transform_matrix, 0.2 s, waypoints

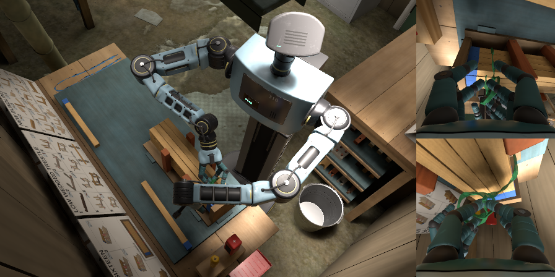R 393 5 227, 43 52 -74, -77 64 0, 0, tips 19 -7 131, 19 8 128, -19 35 131, -19 -18 131. L 473 7 210, -35 2 -94, -7 -100 0, 26, tips 19 21 131, 19 -21 131, -19 -8 128, -19 9 128. Base. Camera 829 253 1414, -42 -27 -87, -62 78 5
right matrix: -0.473 -0.769 0.430 0.393 -0.567 0.640 0.519 0.005 -0.674 0.001 -0.739 0.227; gripper: 0.000; thumb: 0.019 -0.007 0.131; index: 0.019 0.008 0.128; middle: -0.019 0.035 0.131; ring: -0.019 -0.018 0.131
left matrix: 0.933 -0.070 -0.352 0.473 -0.066 -0.998 0.022 0.007 -0.353 0.003 -0.936 0.210; gripper: 0.026; thumb: 0.019 0.021 0.131; index: 0.019 -0.021 0.131; middle: -0.019 -0.008 0.128; ring: -0.019 0.009 0.128
base: 0.000 0.000 0.000

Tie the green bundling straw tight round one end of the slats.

right matrix: -0.718 -0.507 0.478 0.371 -0.420 0.862 0.283 0.000 -0.555 0.002 -0.832 0.234; thumb: 0.020 0.011 0.120; index: 0.019 0.000 0.125; middle: -0.019 0.034 0.131
left matrix: 0.966 -0.104 -0.236 0.478 -0.101 -0.995 0.023 -0.005 -0.237 0.002 -0.972 0.211; thumb: 0.019 0.021 0.132; index: 0.019 -0.022 0.131; middle: -0.019 0.003 0.122; ring: -0.019 -0.003 0.122
